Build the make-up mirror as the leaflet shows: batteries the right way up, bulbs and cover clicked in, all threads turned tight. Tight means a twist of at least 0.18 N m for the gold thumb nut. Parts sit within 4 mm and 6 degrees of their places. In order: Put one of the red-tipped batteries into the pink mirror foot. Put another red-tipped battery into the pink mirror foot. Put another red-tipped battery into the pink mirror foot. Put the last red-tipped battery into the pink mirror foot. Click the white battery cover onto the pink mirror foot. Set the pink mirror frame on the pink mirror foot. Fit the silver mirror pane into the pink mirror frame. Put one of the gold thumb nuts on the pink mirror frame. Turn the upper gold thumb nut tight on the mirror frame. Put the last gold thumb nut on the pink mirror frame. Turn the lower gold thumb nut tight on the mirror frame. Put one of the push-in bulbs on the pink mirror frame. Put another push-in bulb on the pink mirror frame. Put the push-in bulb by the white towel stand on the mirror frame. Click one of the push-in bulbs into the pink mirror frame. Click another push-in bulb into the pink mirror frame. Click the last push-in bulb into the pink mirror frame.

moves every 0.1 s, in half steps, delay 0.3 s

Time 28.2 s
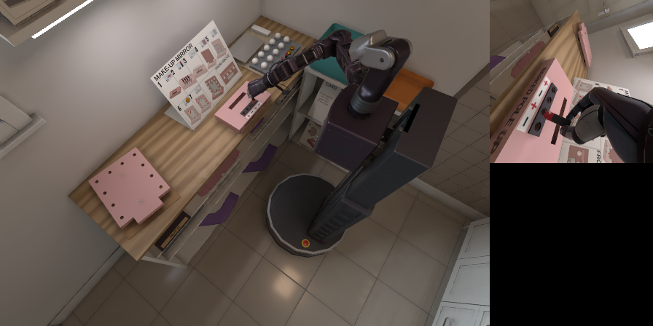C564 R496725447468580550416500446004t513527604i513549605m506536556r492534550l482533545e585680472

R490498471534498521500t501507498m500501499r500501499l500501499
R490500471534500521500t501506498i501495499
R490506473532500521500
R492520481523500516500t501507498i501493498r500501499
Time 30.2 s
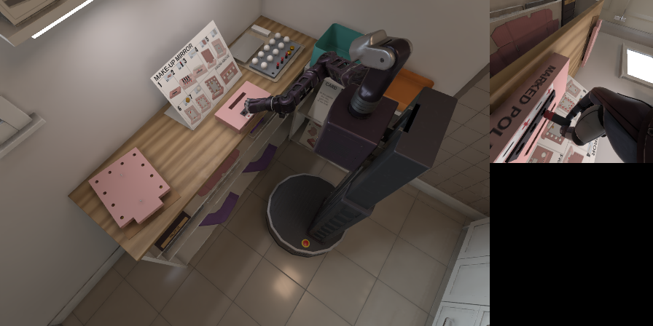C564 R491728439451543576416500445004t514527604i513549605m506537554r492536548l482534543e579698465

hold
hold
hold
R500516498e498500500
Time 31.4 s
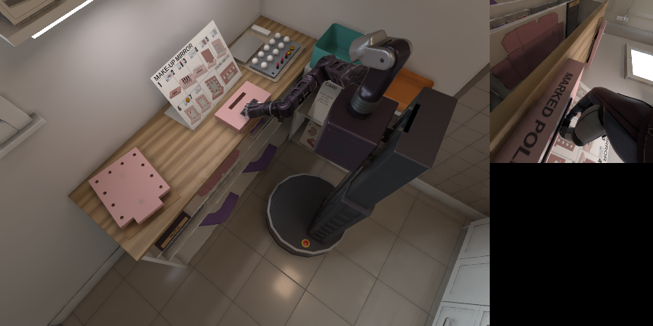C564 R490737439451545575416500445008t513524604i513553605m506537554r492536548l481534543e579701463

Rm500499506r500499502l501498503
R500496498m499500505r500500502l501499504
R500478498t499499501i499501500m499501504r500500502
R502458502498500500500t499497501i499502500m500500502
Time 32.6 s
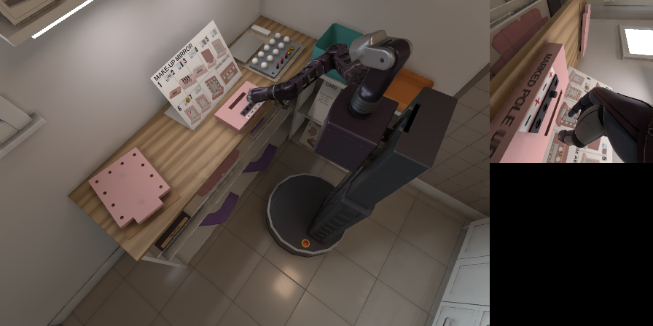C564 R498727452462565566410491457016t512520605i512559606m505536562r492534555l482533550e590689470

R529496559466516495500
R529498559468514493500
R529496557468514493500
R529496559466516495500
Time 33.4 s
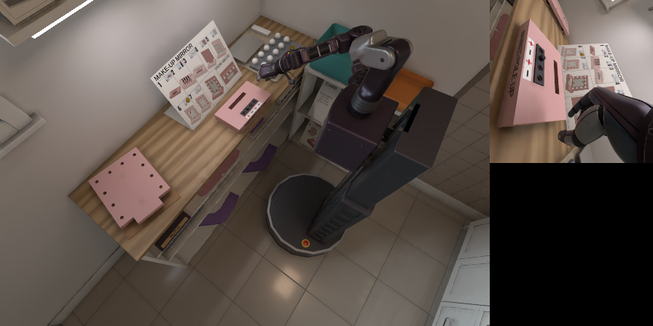C564 R511727476480592533402484485016t512520605i512559606m505536562r492534555l482533550e606673472

R529498559466516493500
R529498559466516495500
R529498557466516495500
R529498557466514495500
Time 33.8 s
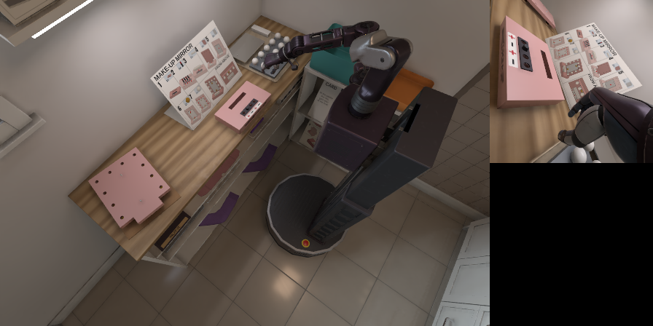C564 R518727488487598512401487500016t512520605i512559606m505536562r492534555l482533550e609670472

R529498557466514495500
R529500557468516493500
R529502557468516493500
R528506554470514496500
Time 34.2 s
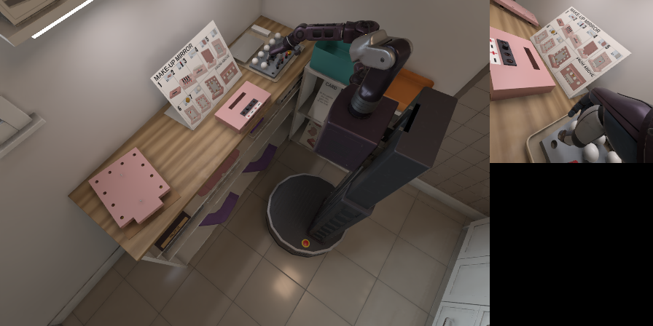C564 R525727501490599488401491514016t512520605i512559606m505536562r492534555l482533550e608670472

R521516538478510496500
R510526519488506497500
R503518506
R502506500
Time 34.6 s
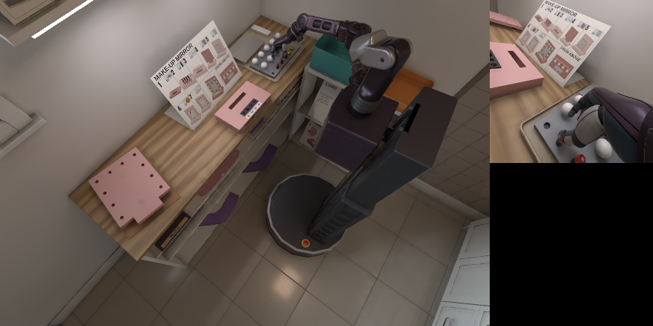C564 R530729511491594468403499524016t512520605i512559606m505536562r492534555l482533550e601674473

hold
hold
R500512496
R500526494t500507500i500494500
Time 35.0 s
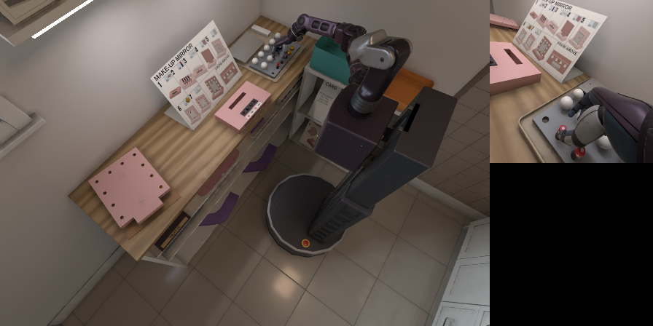C564 R531731512491594467403500525016t512520605i512559606m505536562r492534555l482533550e599675473

R500532494
R502526496t500506500i500494500e492506499
R502514498t500506500i501494500
R500502498t500506500i501494500
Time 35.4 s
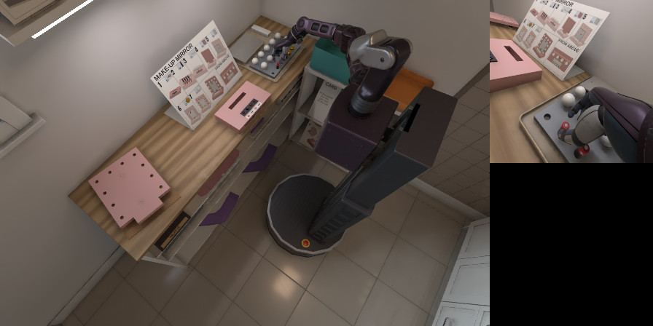C564 R531736512491594467403500525009t512524605i512555606m505536562r492534555l482533550e598677473

Ri500497500
R500500498t501506498i501493498
Rt501511495i502487495m500500498r500500498l500500498
Rt502516494i503483493m500500497l501500498
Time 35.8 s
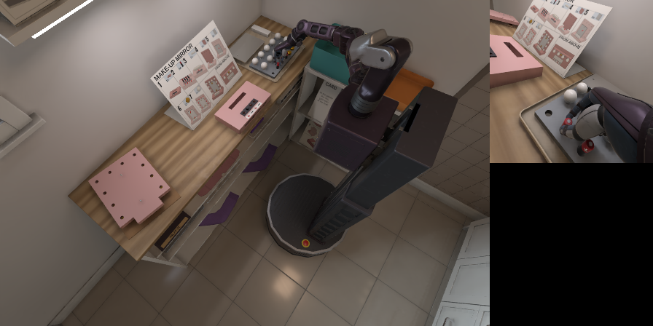C564 R531738512491594467403500525003t513528606i513552606m505536562r492534555l482533550e597677473

R500496498i503485494r500500498
R500478496m500500497r500500498l501500498
R498458496r500500498
R497436492504500500500i501486494m500500497r500500498l500500498
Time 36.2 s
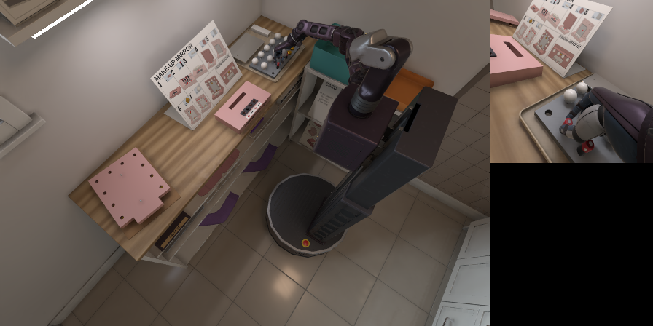C564 R531738512491594467403500525002t513528605i514549605m505537560r492534553l483533548e597677473

R492426481508496501500
R481446458518490503500m500500497r500500498l500500498
R469476437527486508500
R466496427533484509500m500500498r499500498l500501498
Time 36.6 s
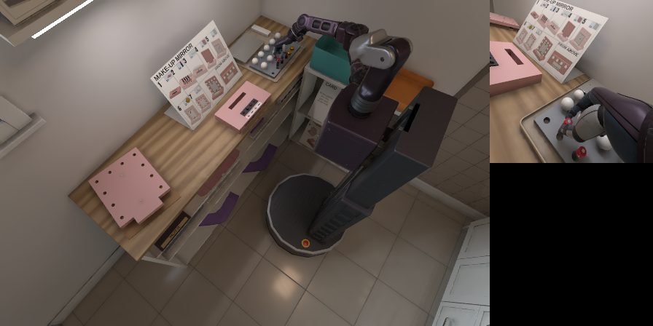C564 R530726510492595470403499524002t513529605i514550605m505537557r492534551l483533546e602672473

R464502425533482509500
R464504425533482509500m500501498r500501498
R464506425533482509500
R464506425533482509500
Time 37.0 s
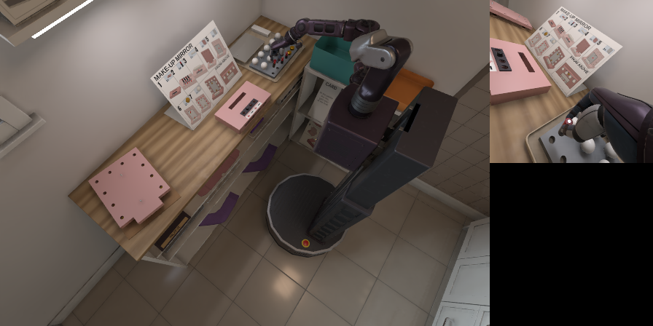C564 R523724497489599491401490512002t513529605i513550605m505537554r491534549l482534544e610669472

R464506425533482509500
R464504427533482509500
R464504427533482509500r499501499l500501499e484516503
R466506427533482509500e476522502
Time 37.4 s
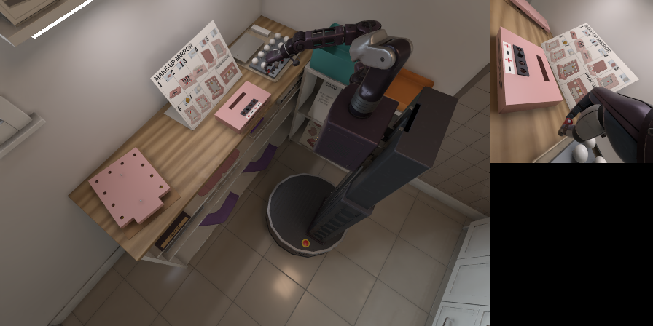C564 R516725482482597514402483495002t513529605i513550605m505538553r492535547l482534543e610670472

R464506427535484511500e470530502
R464508427535484509500
R464506427535482509500
R466506429535482509500
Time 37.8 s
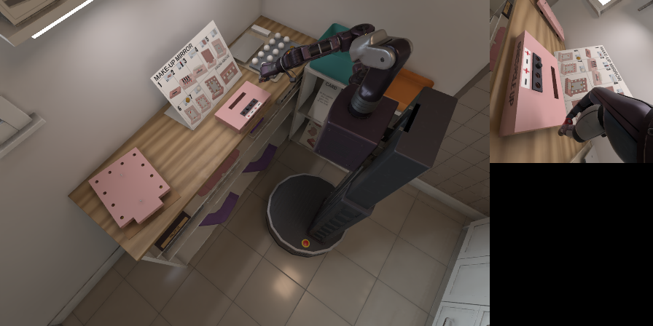C564 R508727468473590534405479478002t513529605i513550605m505538553r491536547l482535542e605675472

R466508429535484509500
R466508429533484509500
R466506427533482509500
R464508427535482509500
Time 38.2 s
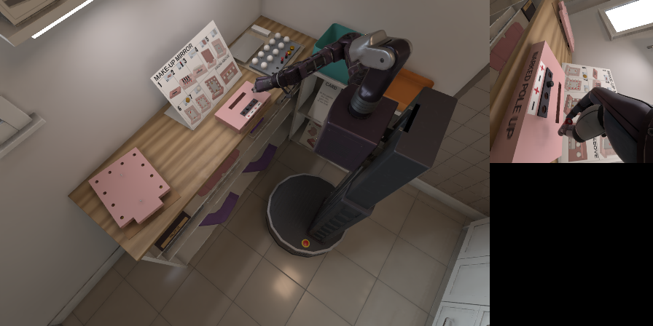C564 R500728453462577552410481461002t513529605i513550605m505538553r491536547l482535542e595685471

R464508429535482509500
R466508429535484509500e442538475
R468508429533484509500
R466510429533482509500
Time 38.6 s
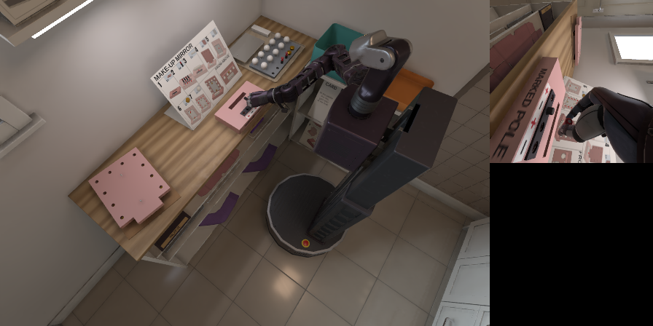C564 R492729438450559563417488446002t513529605i513550605m505538553r491536547l482535542e583695467

R467516433533482509500
R476530452524488506500
R488544473512494503500t502512496i502489496
R497542490t501504499i501496499
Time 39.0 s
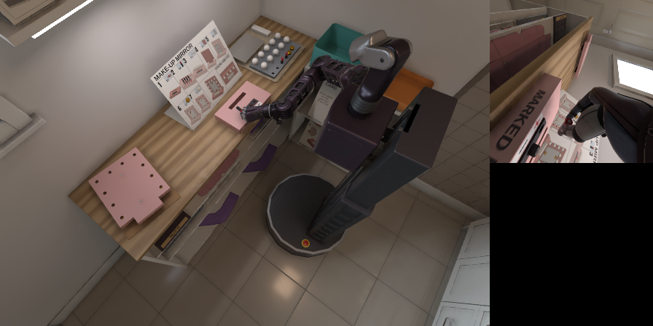C564 R484731424438539569425498434002t513529605i513550605m505538553r491536547l482535542e571703460

R500530496t500499500i500501500e500508494
R500514498t499497500i499503500
Rt499495500i499505500
Rt500493500i499506500m500499504r500500503l500499501
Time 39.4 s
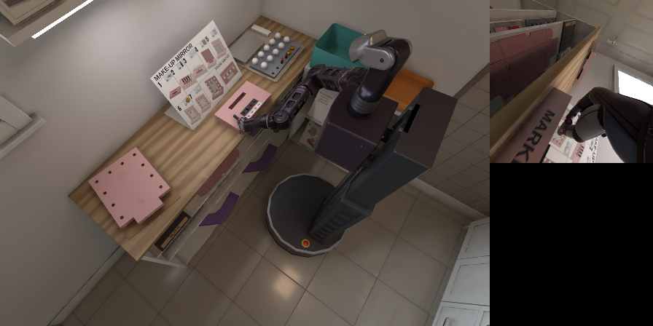C564 R483739421436534569427500432004t513528605i513551606m505538553r491536547l482535542e570707456

Ri500506500r500499503l500499504
Rt501496499i500505499m500499506r500498506l500499503
Rm500500504r500500504l501499505
Ri500502500m500501503r500500503
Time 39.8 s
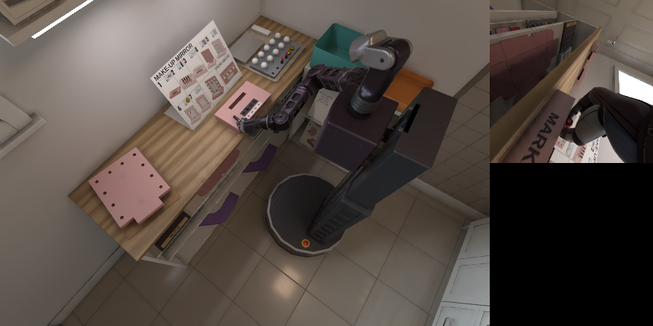C564 R483739421436534569427500432014t512521605i513557605m505537556r491535549l482534545e570707456

R500500498500500498500t501503500i500499500m500500503r500500503l501500503
R498496502493500491500t501508499i501494499m500500501r500499501l500500501
R494490505483500485500t501508499m500500498r500500498l500500498
R491490507476500478500m500500497
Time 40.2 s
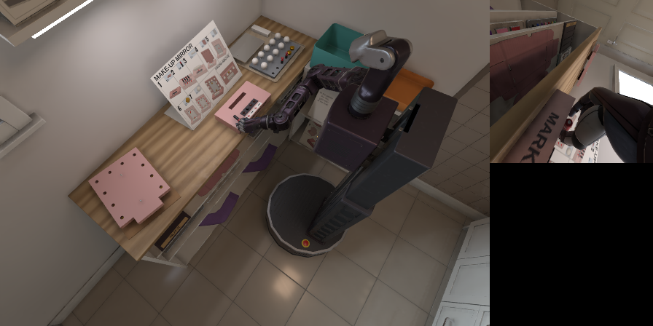C564 R483739421436535569427500432015t512520604i513560605m505537560r491534554l482533549e570707456

R491492507474500474500t500503500i500497500m500500497
R493494507472500474500t499495502i499502502m500500504r500500503l500500503
R491494507470500473500t500499501i500501501m500500504l500500503
R491494507470500473500t500504499i500494499m500500501r501500500l501500500
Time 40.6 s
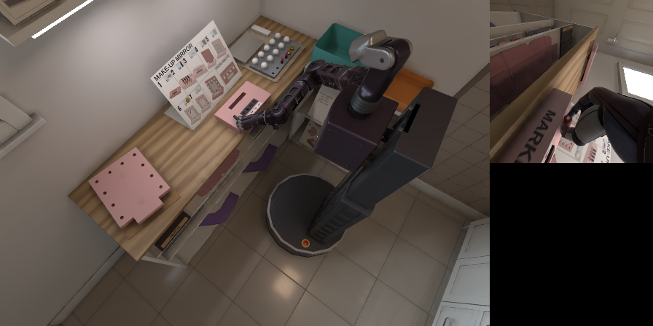C564 R481738422443554562427501432005t513528603i514554604m505537558r491534552l482533547e567701460

R491496507472500474500t500497500i500501500m500500501r500500501l501500501
R491496507472500474500
R491496507472500472500t500494501l500500501
R491496507470500471500t500497500e479450512
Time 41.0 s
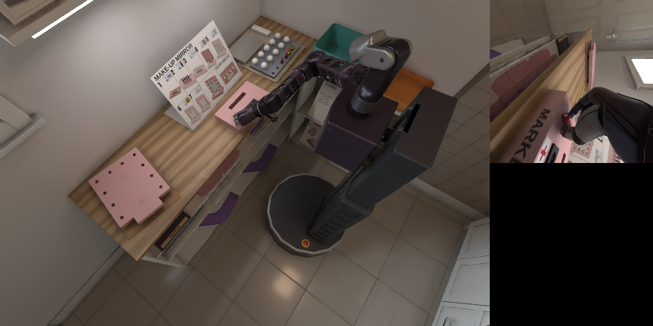C564 R480738424455576548427500432005t513527604i513553605m505536561r492534554l482533549e564693463

R491498507470500471500t500499500i499501500e477452508
R491498507470500471500e480460504
R491498507472500474500e480468500
R491498507472502474500
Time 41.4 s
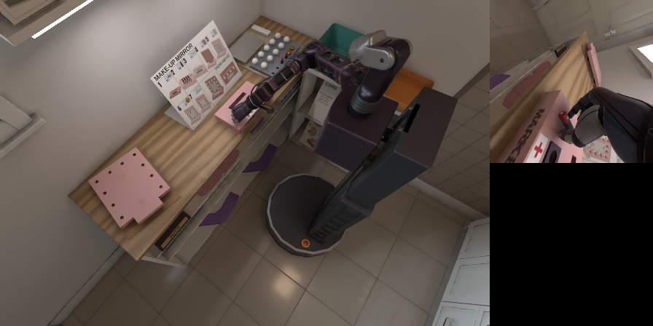C564 R479738425472591530427501432012t513522604i513556605m505536562r492534555l482533550e560683466

R491498507472502474500
R491498507470500473500
R491498507470500473500
R491500507470500471500
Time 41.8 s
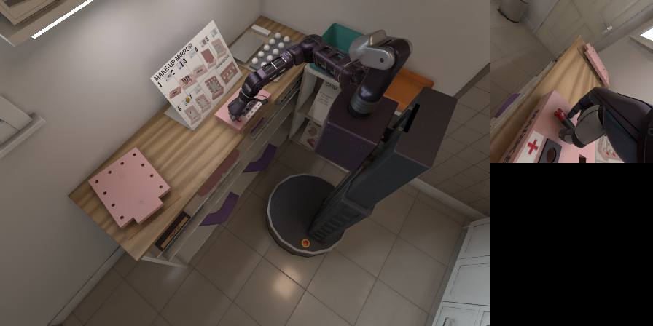C564 R478738427491599511427501432012t513522604i512556605m505536562r492534555l482533550e556678465

R492500505472500472500
R492500505470500473500
R491498507472500476500
R494500505476500476500
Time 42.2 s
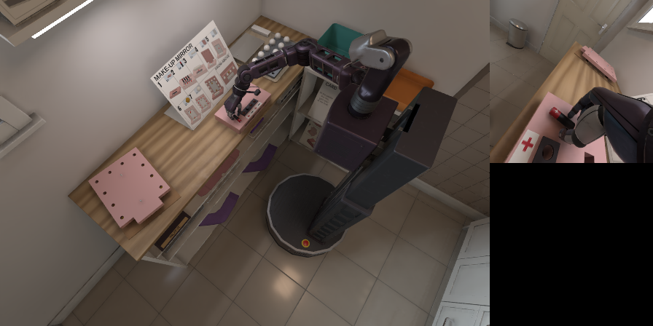C564 R476738428511599489427501432012t513522604i512556605m505536562r492534555l482533550e550681461

R494500503480500480500
R496500500489502489500
hold
hold
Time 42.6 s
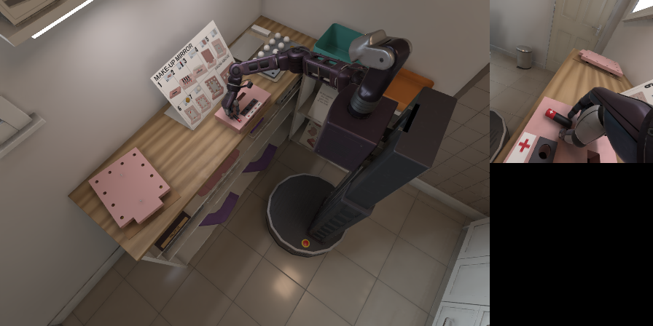C564 R475738429527592471427500432012t513522604i512556605m505536562r492534555l482533550e543684455

hold
hold
R502500500t500505500i500496500
R502502500500502500500
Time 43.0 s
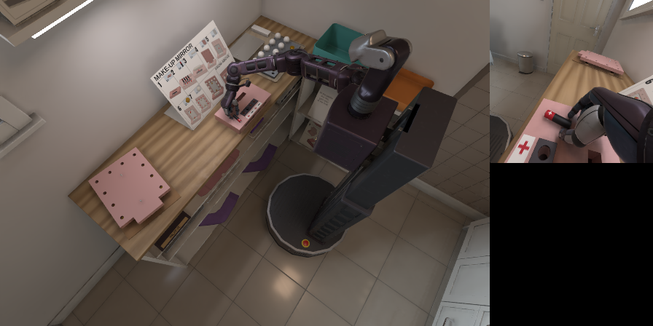C564 R475738429529591469426500432012t513522604i512556605m505536562r492534555l482533550e542684454

R502502500t500505500i501496500
Rt500504500i501496500
Rt499504500i500496500
Rt499505500i500495500
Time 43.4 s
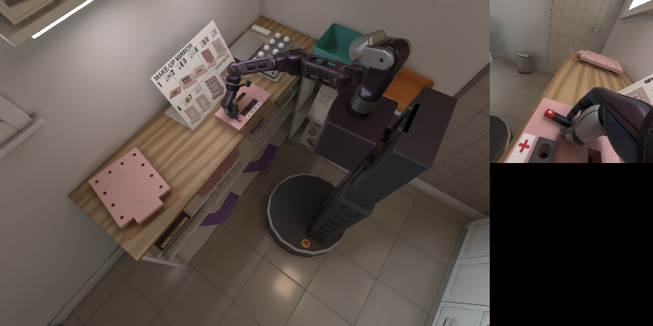C564 R475738430528591469426500433006t513526604i513553605m505536562r492534555l482533550e542684454

R500496496t499504499i500496499
R500478496t500510497i501491497m500500498r500500498l500500498
R502456498502500502500t501513495i502488495m500500497
R510448505511500511500t501508497i501493497r500500498l501500498e529464535
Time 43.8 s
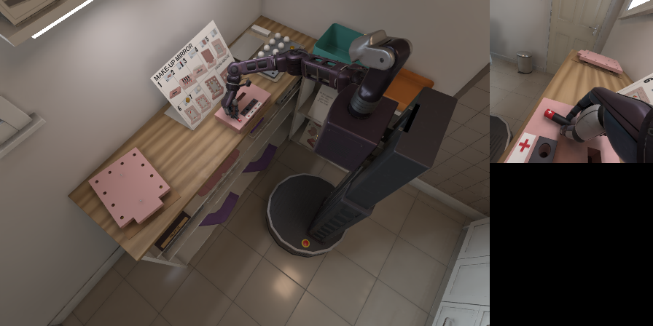C564 R475737430529591469426500433004t513527605i513551606m505536562r492534555l482533550e542684454

R519454510520500520500t501506498i501495498m500500497r500500498l501500498e544460546
R525470510524500524500r500500498
R525484510526500524500m500500497r500500498l500500498
R523492510526500524500t501507498i501493498r500500498l500500498
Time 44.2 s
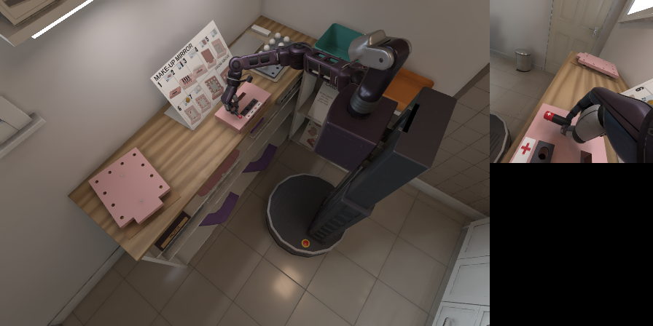C564 R477729431521595477426500433003t513528604i513550605m506537559r492534553l483533548e548678461

R523494512526500524500t501509497i501491497m500500497r500500498
R525496512528500524500t501510497i501490497r500500498l500501498
R525496512528498524500t502512496i502489496m500500498r500501498
R523494510528498526500t501513495i502487495m500501498
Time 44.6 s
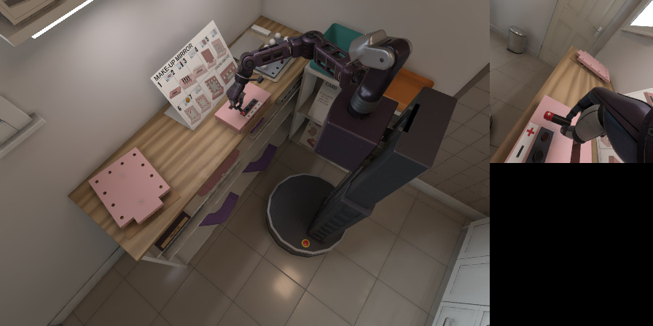C564 R481727435504600496426500433003t513528604i513550605m506537556r492534550l482533545e559674468

R523494510528500526500t502513495r500501498l500501499
R525496512528500526500t501511496i502489496
R525496512528500524500t501509497i501490497r500501499
R523498512528500524500t501508498i501492498l500501499
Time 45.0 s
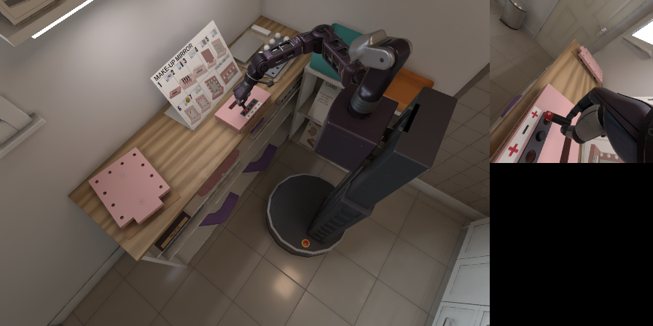C564 R486726438485597516426500433003t513529604i513550605m506538553r492535548l482534544e569671472

R523498512528498526500t501507498i501493498
R523498512528498526500t501505499i501494498m500500501l500500501
R523496512528500524500r500500501
R523498512528500526500
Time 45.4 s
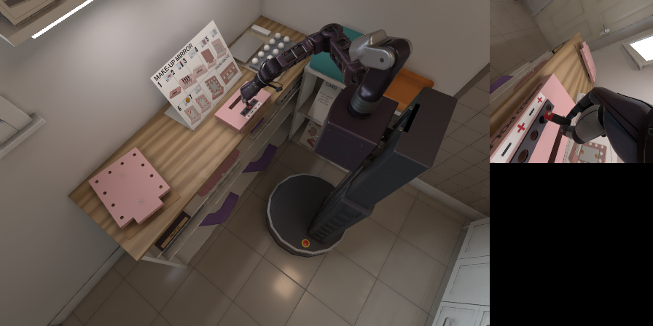C564 R490725442467587535427499432003t513528604i513550605m506538553r492536547l482535543e579674473

R523498512528500526500i501495498m500500501
R523498514530500525500t500507498i501494498
R523500514530500525500i501495498
R521502514528500526500t500506498
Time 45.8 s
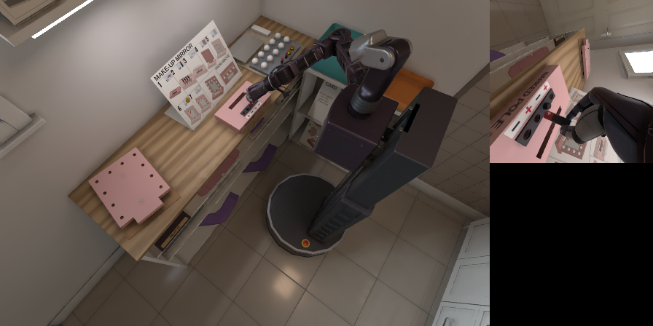C564 R495724445452571551427499432004t513528604i513550605m506538554r492536548l482535544e588679473

R521506514528500526500t501507498i501494498e539524489
R515518509521500518500t501505499
R510528503513500511500
R502520500
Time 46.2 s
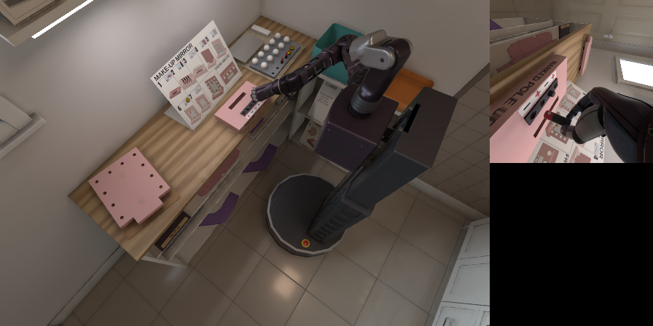C564 R499724449441549564427500432003t513528604i513551605m506538554r492536548l482535544e597685471

Rt500506498i500495499
hold
hold
R494500500497500494500
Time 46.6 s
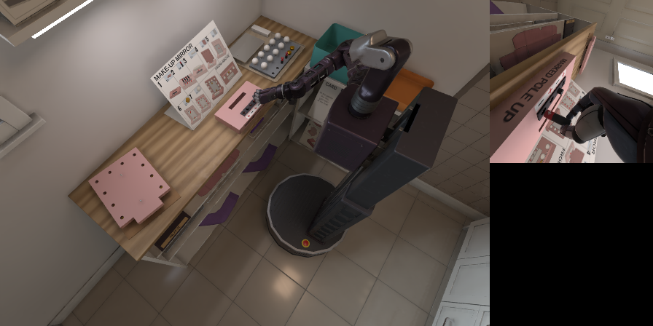C564 R501727450438542566427500432004t513528604i513551605m506538554r492536548l482535544e599688470

R492502499495500490500
R494508498495500492500
R498512498t500505499i501493498
hold
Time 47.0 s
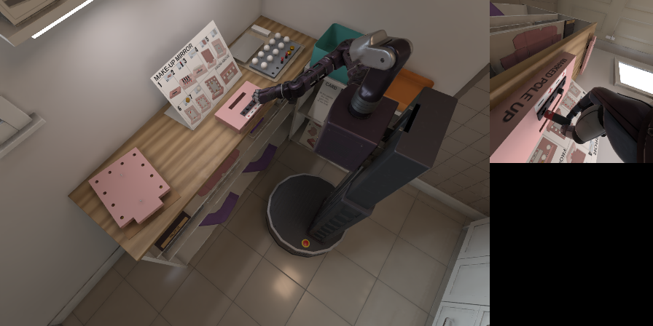C564 R500728450440546565427501432003t513529604i513551605m506538554r492536548l482535544e597687470

hold
hold
R498516498
R498534498t501504499i501496499
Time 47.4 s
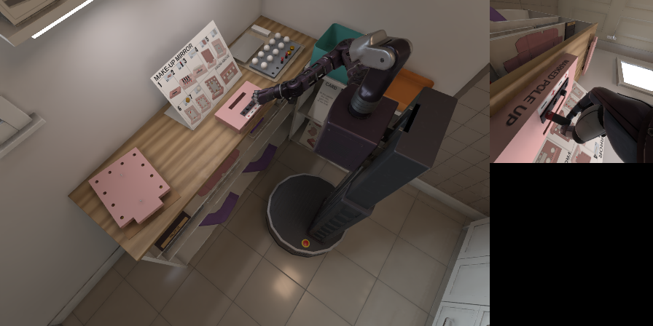C564 R500729450441548565427501432004t513528604i513551605m506538554r492536548l482535544e597687470

R500538498t500501500i500499500
R500534498t500499500i500501500
R500520498t500497500i500503500
Rt500495500i500505500
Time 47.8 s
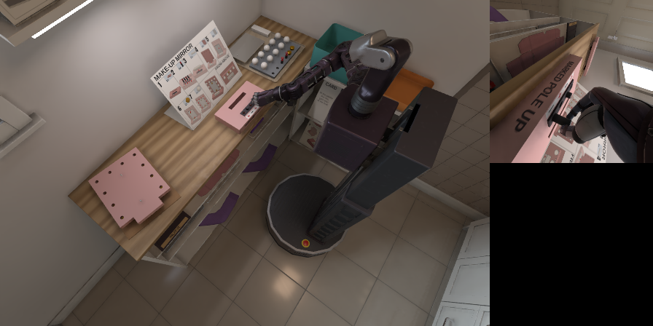C564 R499735450441548565427501432004t513528604i513551605m506538554r492536548l482535544e597691469

hold
Rm500499503r500500501l500499502
Rm500500505r500500503l500499503
Rt500499500m500500505r500499504l501498504
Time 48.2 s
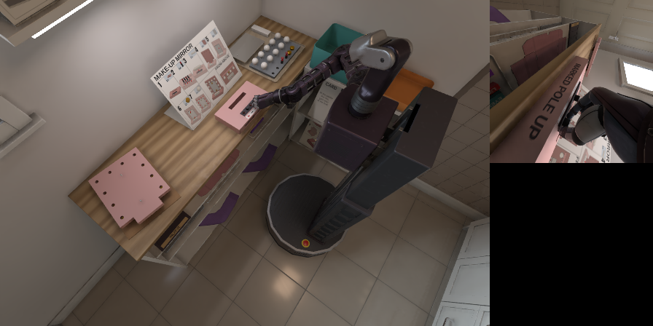C564 R499737450441548565427501432011t513523605i513556605m506538554r492536548l482535544e597692468

R500496498m499500504r500500503l501499503
R500476498m499499503r500500502l501499502
R502456502t500497500i500502500m500500502r500500502
R510448523490506495500l500500501
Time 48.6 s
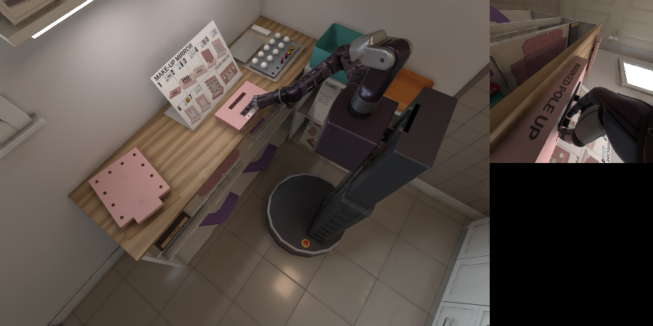C564 R500737450441548565427501432012t513522605i513557606m506537560r492535552l482533548e597692468

R522456546481512490500m500500501l500500501
R531472563475516488500r500499501
R536488571471518488500l500500501
R536494575469518487500
